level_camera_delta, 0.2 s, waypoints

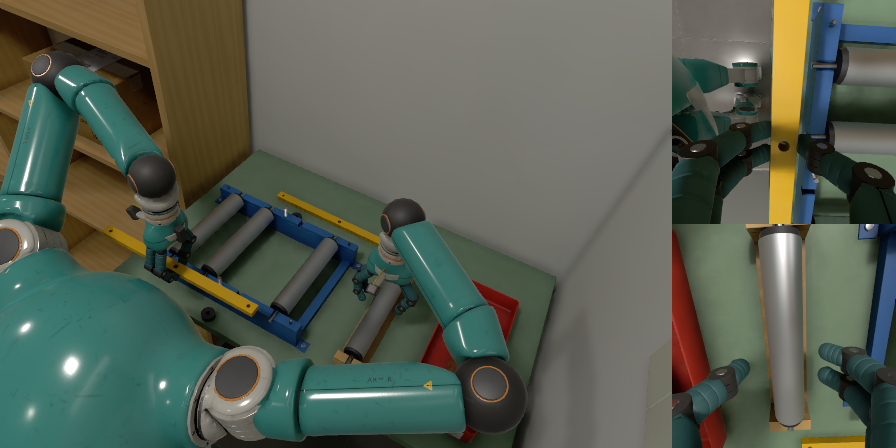R 160 767 545, 1 100 1, -87 0 49, 60, tips 0 -39 145, 12 38 146, -12 38 146. L -255 739 579, 0 100 1, 48 -1 88, 16, tips 0 17 144, 12 -16 146, -12 -16 146. Base. Camera 861, 6 71 70, 100 -9 0

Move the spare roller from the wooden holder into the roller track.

R499504500500500500501t500500500i500500500m500500500 L500499500500500500485t500475487i500520491m500521490
